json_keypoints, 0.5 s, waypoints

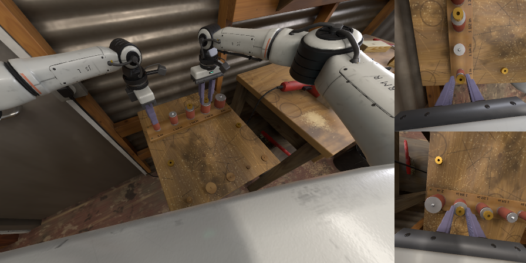R 608 -157 847, -1 0 -100, -28 96 0, 34. L 542 94 849, 0 0 -100, -93 -36 0, 34. Base. Head -12 55. Camera 141 -15 1275, 56 -12 -82, -21 -98 0
{"right": {"points": [608.4, -156.4, 967.2, 615.2, -182.5, 847.2, 600.4, -130.5, 847.3]}, "left": {"points": [541.7, 93.6, 968.9, 516.6, 84.3, 848.8, 567.0, 103.8, 849.0]}, "base": [0.0, 0.0, 0.000], "head": [-0.209, 0.958]}

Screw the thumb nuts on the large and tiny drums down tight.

{"right": {"points": [608.5, -156.6, 967.0, 613.0, -172.9, 847.0, 602.6, -140.6, 847.0]}, "left": {"points": [541.6, 93.6, 969.0, 526.2, 87.2, 848.9, 557.4, 100.9, 849.0]}, "head": [-0.211, 0.958]}
